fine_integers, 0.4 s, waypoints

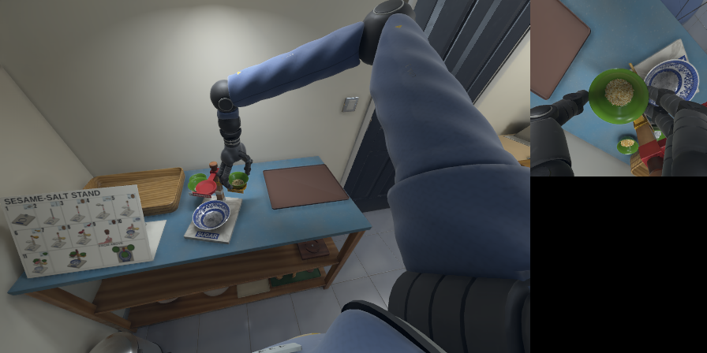R 737 -140 190, 3 0 -100, -42 91 -2, 88, tips 0 -60 176, 15 51 178, -15 50 178. Base. Head -22 40. Camera 136 -37 703, 71 -28 -65, -37 -93 0
73702,-13967,18964,-6620,30446,-153,8793,0,-6025,17634,1517,5075,17784,-1517,4961,17802,0,0,0,-3768,6955

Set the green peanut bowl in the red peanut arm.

73687,-13998,19823,-6614,30443,-161,11214,0,-6807,17646,1517,6722,17782,-1517,6568,17802,0,1,4,-3762,6956
